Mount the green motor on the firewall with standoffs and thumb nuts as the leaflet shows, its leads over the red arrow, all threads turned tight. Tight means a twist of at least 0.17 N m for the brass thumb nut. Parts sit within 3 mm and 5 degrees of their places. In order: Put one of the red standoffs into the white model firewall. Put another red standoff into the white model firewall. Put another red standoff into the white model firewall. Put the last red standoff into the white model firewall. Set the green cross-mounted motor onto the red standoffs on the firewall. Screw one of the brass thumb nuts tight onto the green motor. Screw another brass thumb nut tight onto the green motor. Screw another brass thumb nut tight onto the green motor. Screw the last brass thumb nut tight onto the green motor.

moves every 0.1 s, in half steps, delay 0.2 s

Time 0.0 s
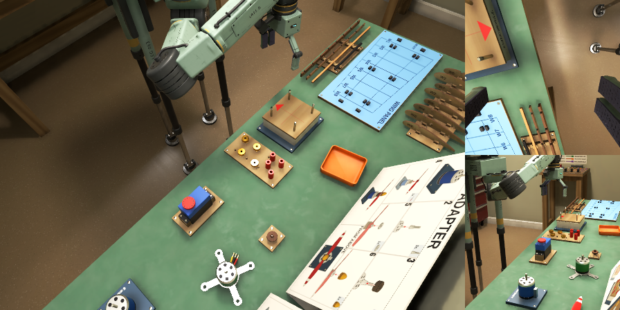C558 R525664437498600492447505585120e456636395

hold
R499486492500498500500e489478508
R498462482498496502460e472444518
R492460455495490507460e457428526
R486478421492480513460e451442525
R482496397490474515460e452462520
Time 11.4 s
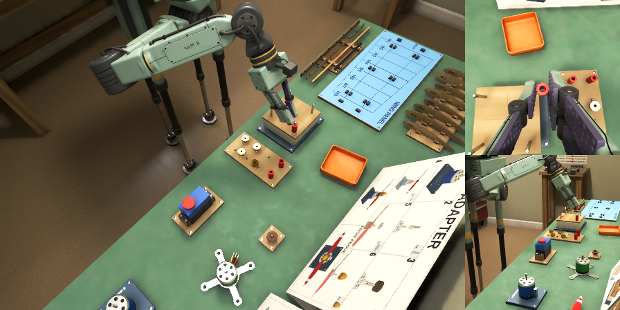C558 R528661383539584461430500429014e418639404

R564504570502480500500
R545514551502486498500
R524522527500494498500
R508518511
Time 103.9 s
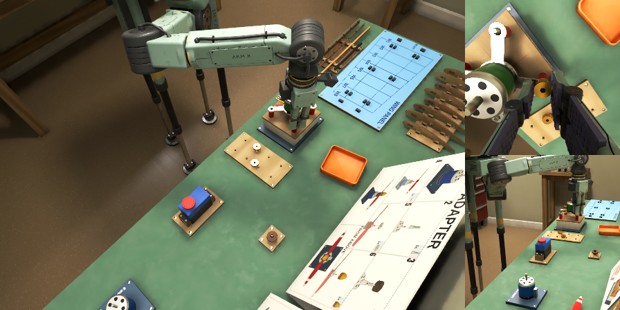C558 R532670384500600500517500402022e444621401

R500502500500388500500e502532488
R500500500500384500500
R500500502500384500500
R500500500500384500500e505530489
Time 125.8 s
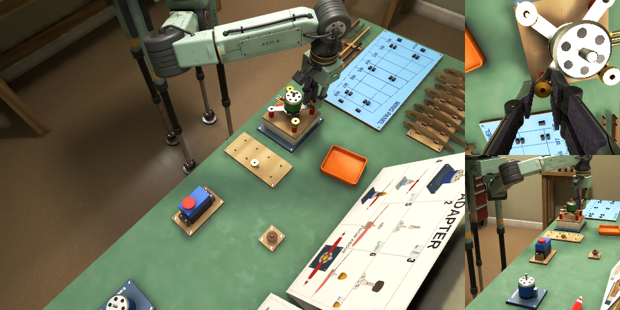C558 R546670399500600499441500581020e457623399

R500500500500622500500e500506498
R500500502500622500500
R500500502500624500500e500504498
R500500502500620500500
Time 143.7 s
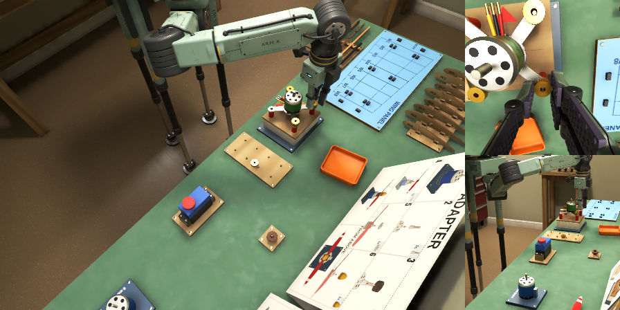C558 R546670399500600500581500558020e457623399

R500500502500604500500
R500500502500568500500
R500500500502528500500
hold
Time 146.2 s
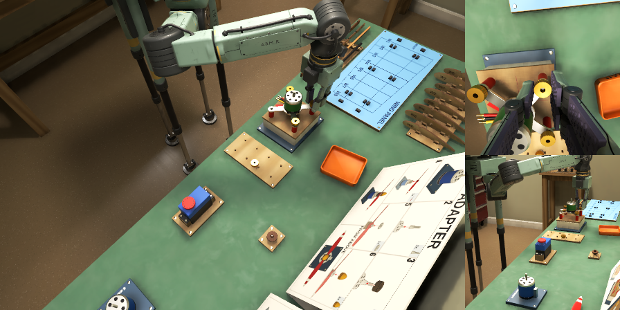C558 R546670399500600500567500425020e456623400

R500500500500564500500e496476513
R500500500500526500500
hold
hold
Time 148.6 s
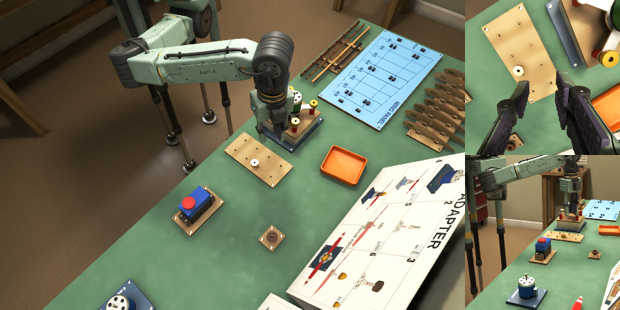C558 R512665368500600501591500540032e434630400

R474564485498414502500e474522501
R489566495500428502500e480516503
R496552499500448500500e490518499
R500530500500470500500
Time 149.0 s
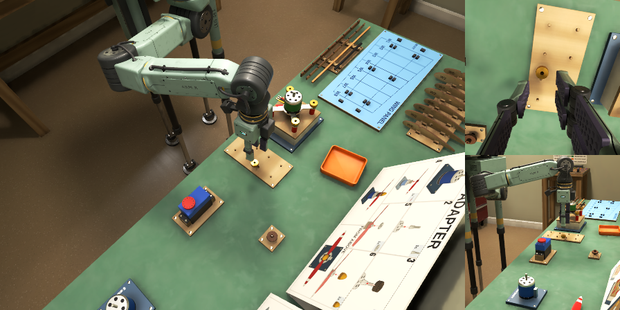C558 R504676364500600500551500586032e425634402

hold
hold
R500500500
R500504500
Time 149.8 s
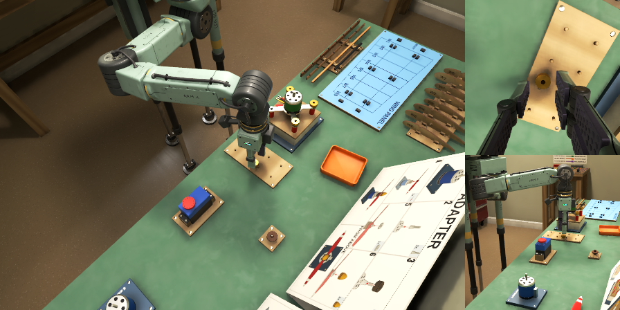C558 R504684364499600500534500594032e423638401

R500514500
hold
R500502500
hold
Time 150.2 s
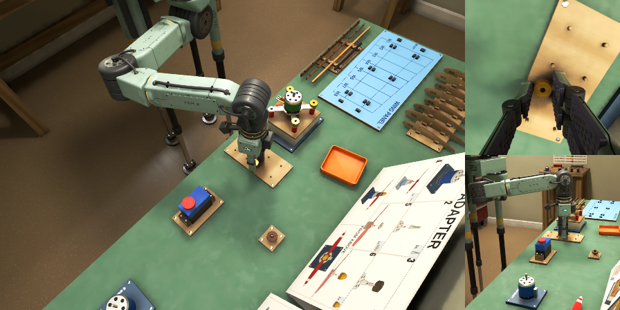C558 R504689364500600500534500594021e422641401

hold
R500496500500500500494
R500474500500492500500
R500448500500480500500e508472503
R500436500500452500500e510470503
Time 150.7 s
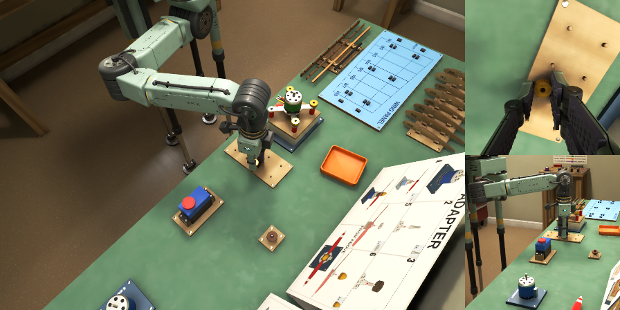C558 R504688364500600500534500594020e422641401

R500438500500426500500e510474503
R500444502500412502500e511464507
R500446502498410500500e509464507
R503450510500410500500e508482503
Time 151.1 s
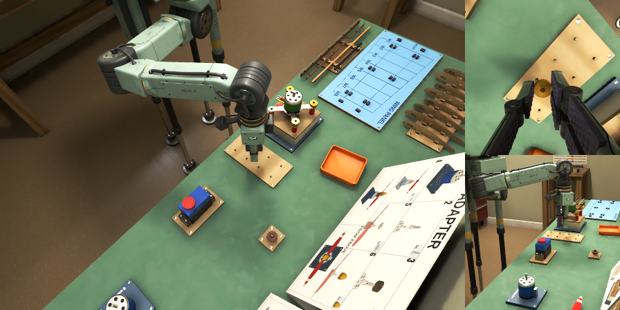C558 R504676364501600500494500600020e424636401

R506460515500412500500e508496499
R509470525500410500500e505482505
R512476533500408500500e503476508
R513486541500412500500e502494502
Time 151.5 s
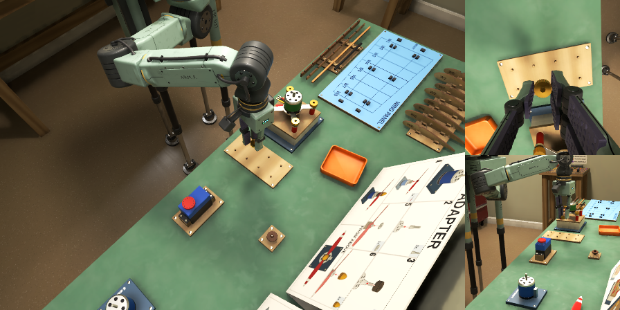C558 R505666366500600500434500575020e426632402

R518494548500412500500e505514493
R519500550500412500500e502498500
R519502554500410500500e502490502
R517502556500408500500e506502497
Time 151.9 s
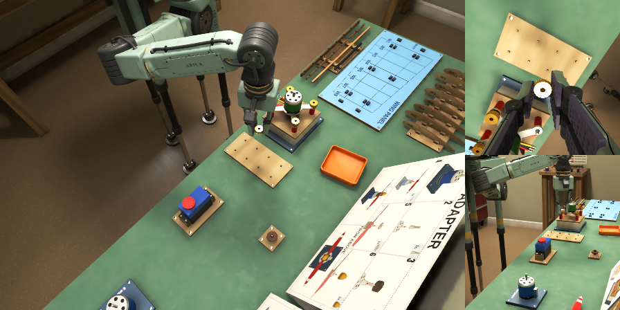C558 R508663374500600500404500528020e426630402

R519502556502410500500e508502497
R521502556502410500500e508492501
R519502554500412500500e515502494
R519504552500414500500e519518487
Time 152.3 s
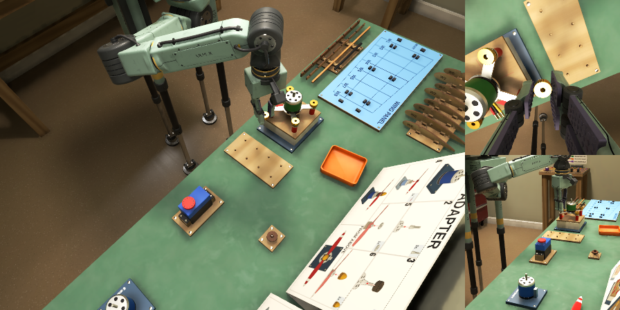C558 R512664385500600500407500463020e427629402

R518506544502424500500e520524485
R512514531502450500500e515522488
R506520517500474500500e507520491
R503514506500490500500e502506498
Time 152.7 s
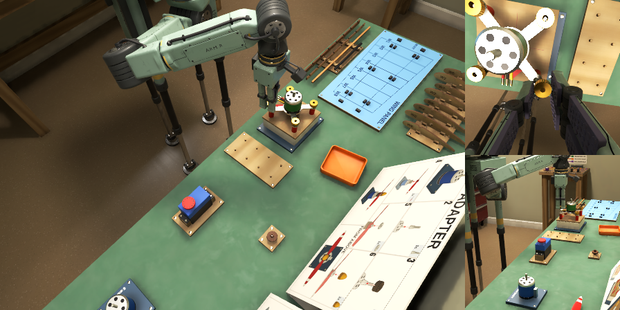C558 R516665397500600500449500414020e430631401

Re500502500
R500500500
hold
hold
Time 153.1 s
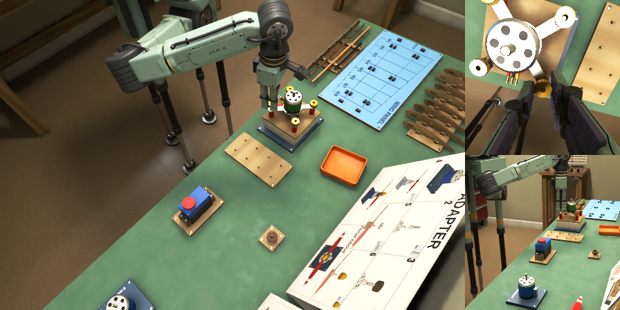C558 R517667398500600500456500410020e431634400

R500504498e496494503
R500508498e495484507
R500508500e493480509
R500506500e493484507
R500506500e497492504
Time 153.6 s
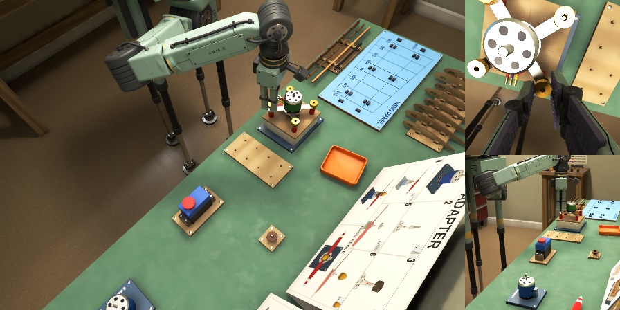C558 R517668398500600500455500411020e430632400

R500506500500508500500e496496503
R500504500500548500500e495482509
R500504498500590500500
R500504498500612500500
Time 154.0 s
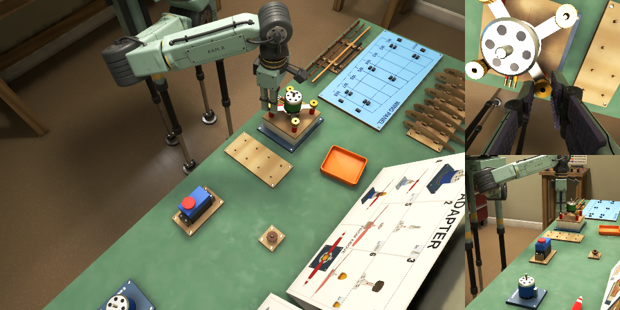C558 R517669398500600500454500411020e429630401

R500504498500618500500
R500504500500618500500e497478510
R500502500500618502500e500496502
R500502500500616502500e502504498
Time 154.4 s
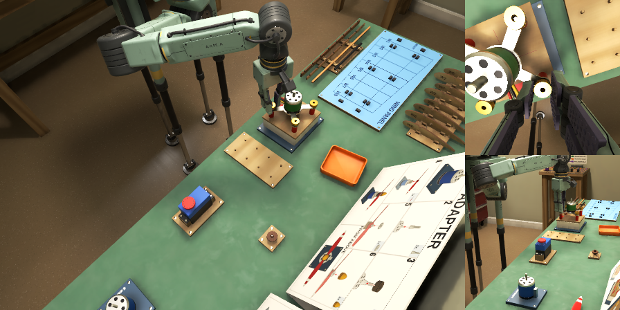C558 R517669398500600500407500464020e428624404

R500502500500616500500e500500500
R500502498500616500500e497506496
R498502498500614500500
R498502498500616500500e498498502
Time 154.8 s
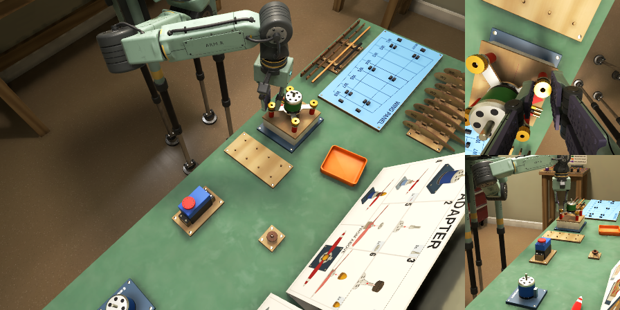C558 R517669398500600500412500547020e428623405

R498502500500616500500e499494504
R500502500500616500500e500504498
R498502500500618500500e500500500
R500502500500614500500e500500500
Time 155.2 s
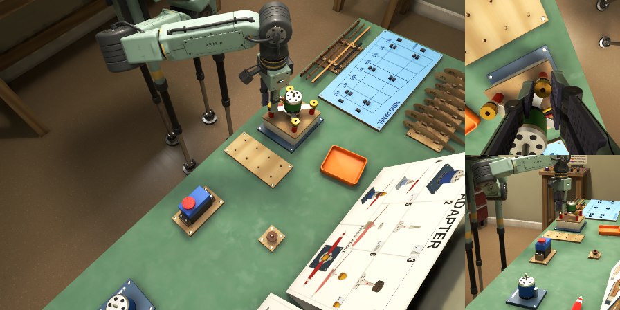C558 R517669398500600500475500597020e428622405

R500502500500616500500e500504498
R500502500500618500500e498500500
R500502500500616500500e500504498
R500502500500616500500e498496502
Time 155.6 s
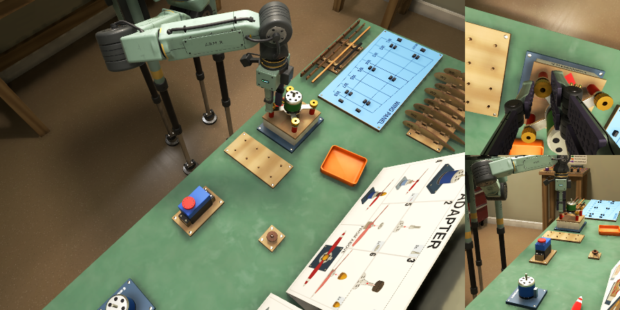C558 R517669398500600500557500582020e428623405

R500502498502616500500e498504498
R500502500500618500500e498504498
R500502498500618500500e498502500
R500502500500618500500e500502500
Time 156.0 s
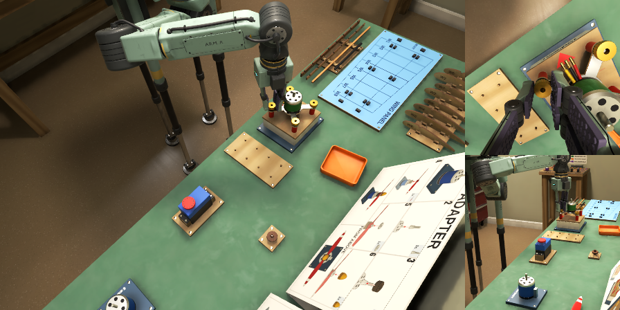C558 R517669398500600500599500514020e428622405

R500502500500614500500e498496502
R500502500500616500500e499488506
R500502498500610500500e499492504
R500502498500568500500
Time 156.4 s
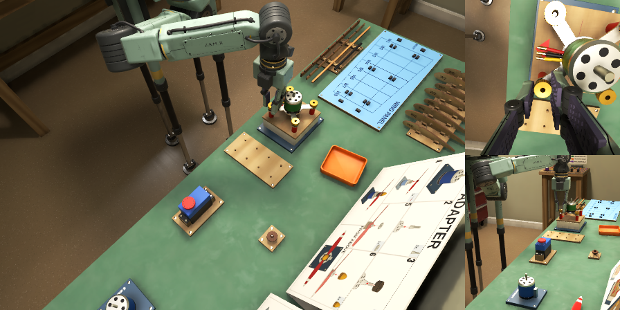C558 R517669398500600500576500435020e428622405

R500502498500526500500
hold
hold
R500500500500500500500
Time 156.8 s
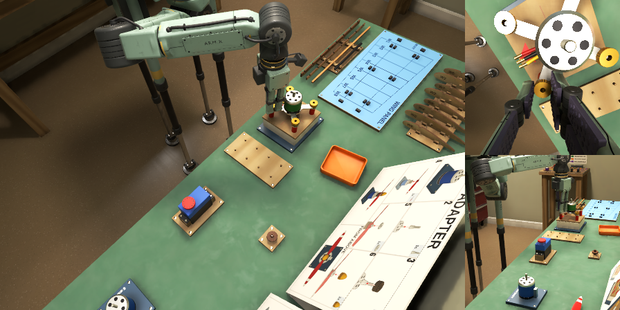C558 R517670398500600500533500406020e428621406

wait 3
R500500500500498500510
R498500500500488500504
R498500500500448500500
R500502500500406500500e505540479
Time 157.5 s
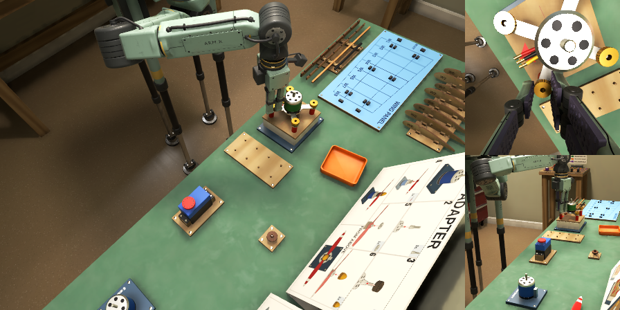C558 R517670398500600500534500406022e428621406

R500502498498382500500
R500500498498378500500
R500500500500378500500e507526489
R500500500500378502500e504506497
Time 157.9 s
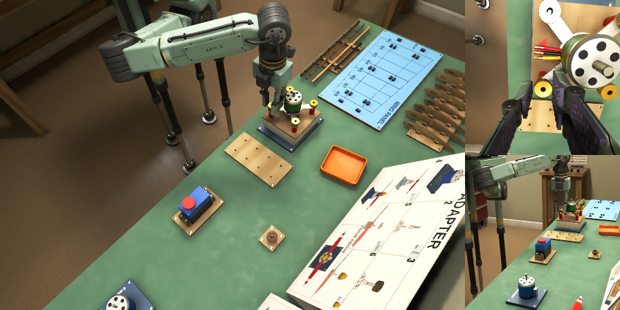C558 R517670398500600500585500447024e428628402

R500500500500380500500e501490504
R500500500500378500500e502504498
R500500500500378500500e500498500
R500502500500380500500e502500500
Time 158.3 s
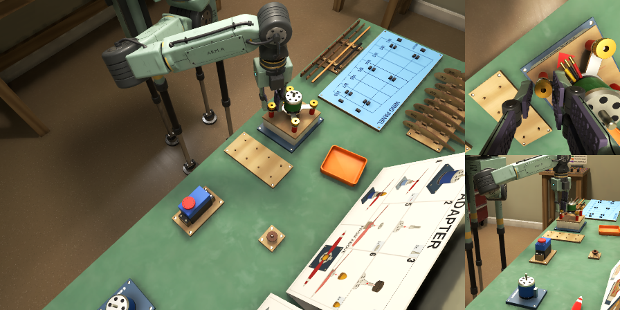C558 R517670398500600500595500531024e429631401

R500500500500380500500e500496502
R500500500500380500500e498494502
R500500500500382500500e500498500
R500500500500380500500e500500500
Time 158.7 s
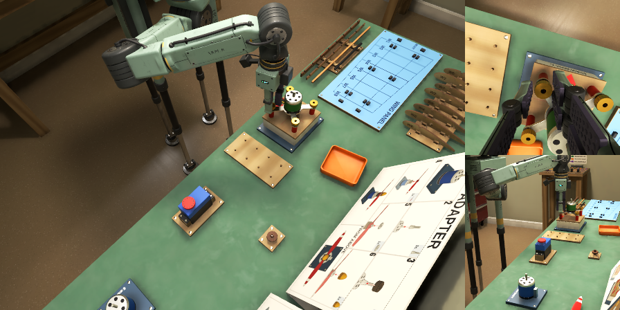C558 R517670398500600500537500593024e429631401

R502500500500380500500e502506498
R502500500500378500500e500494502
R502500502500378498500e502504498
R500500502500378498500e498500500
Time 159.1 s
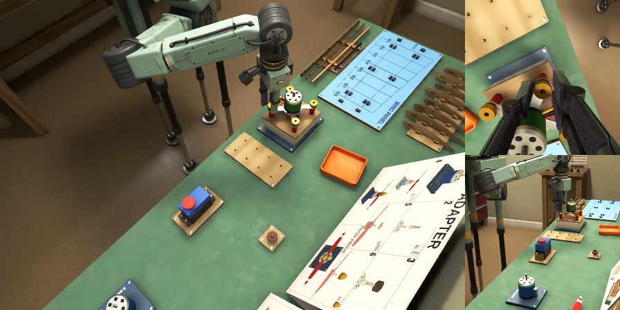C558 R517670398500600500454500589024e430631401

R500500500500380500500e500504498
R500500500498380500500e500494502
R500500500500380500500e502506498
R500500500500382500500e500500500
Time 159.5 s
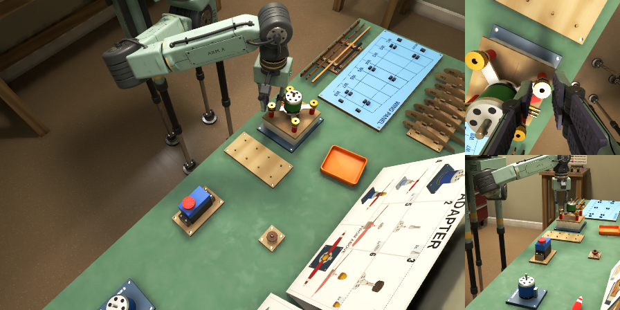C558 R517670398500600500402500520024e430631401

R500500500500382500500e498496502
R500500500500380500500e498496502
R500500500500378500500e505518493
R500500500500386500491
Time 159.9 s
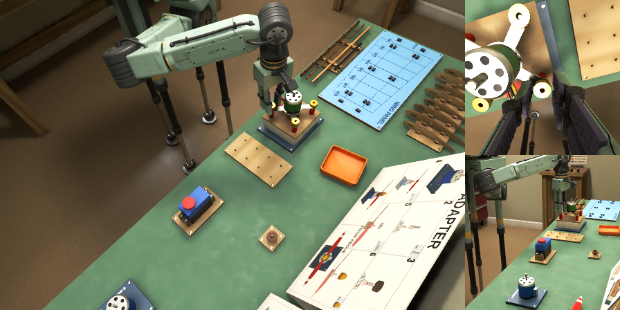C558 R517670398500600500420500439024e430631401

R500500500500428500500e507526489
R500500500500482500500
R500500500500548500500
R500500500500596500500e490464515
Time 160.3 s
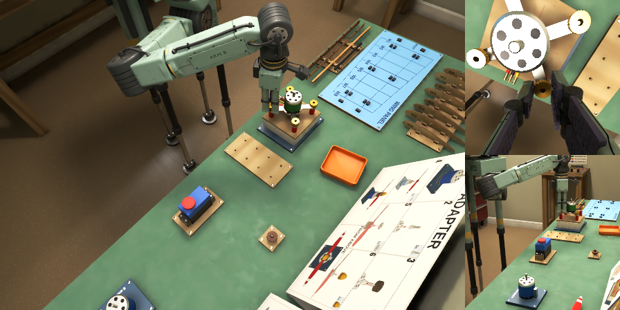C558 R517670398500600500473500404021e431636399

R500500500500620500494e487448522
R500500500500620500500e487448524
R500500500500622500500
R500500500500624500500e496474513
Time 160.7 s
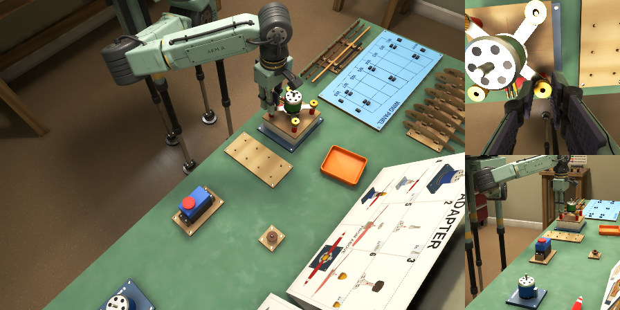C558 R517670398500600500426500433021e429630402

R500500500500622500500
R500500500500622500500e500494502
R498500500500620500500e502504498
R498500500502622500500e500502500
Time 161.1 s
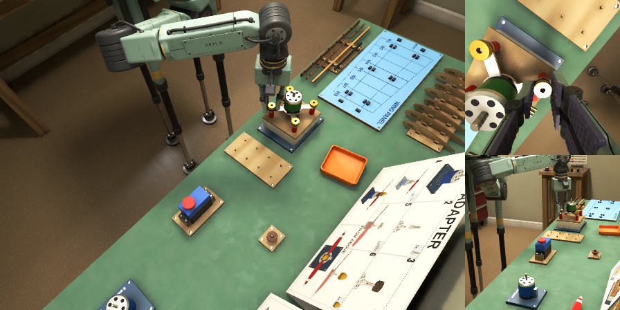C558 R517670398500600500403500526020e428623405

R498500500502620500500e502506498
R498500500500622500500e502504498
R500500500500622502500e502498500
R500500500500624500500e502500500
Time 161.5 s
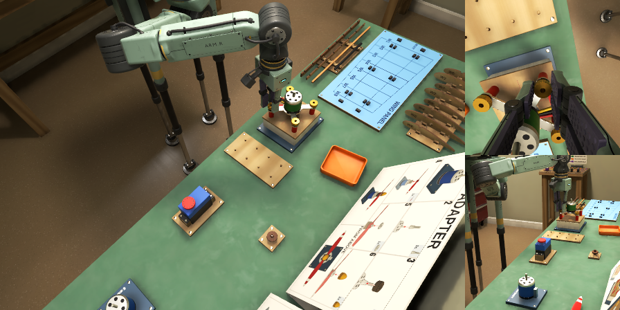C558 R517670398500600500458500591020e428623405

R500500500500620500500e498496502
R498498500500622500500e498500500
R500498500500624500500e498494502
R500498500500622500500e500500500
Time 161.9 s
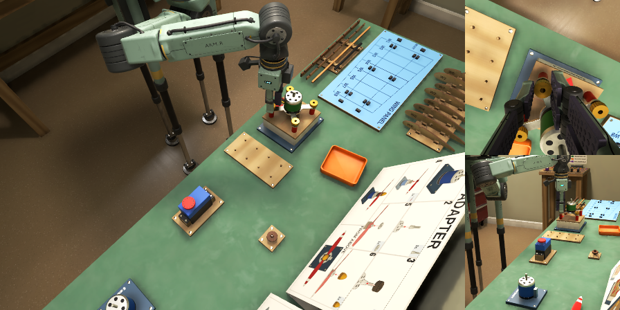C558 R517670398500600500544500590020e428623405

R500498500500620500500e499508496
R500498500500622500500e498500500
R500498500500620500500e498500500
R500498500500622500500e498496502
